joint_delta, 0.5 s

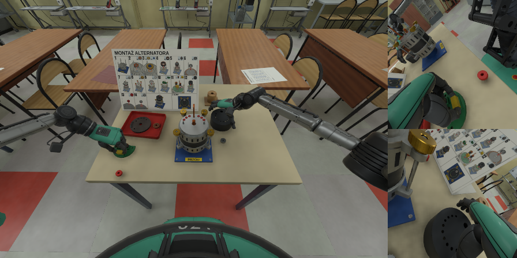R joints 57 40 -68 81 66 -46 -4, 575 -136 858, 0 0 -100, 77 64 0, 96, tips 15 -31 112, 21 124 112, 4 125 114, -13 125 110, -29 118 91. L joints 51 72 -70 91 117 -63 -88, 399 312 846, -1 0 -100, 1 100 0, 9, tips 15 -29 124, 17 -64 125, 7 -43 71, -10 -40 63, -21 -39 56. Torso joints 315. Base. Head 0 48. Camera 104 0 1365, 63 0 -78, 0 -100 0

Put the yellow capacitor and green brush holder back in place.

Rt500500500i500500501m500500500r500500500l499502497 L508512508517500489514491t502478492i502520492m500500494r500499495l500499496 B500500500
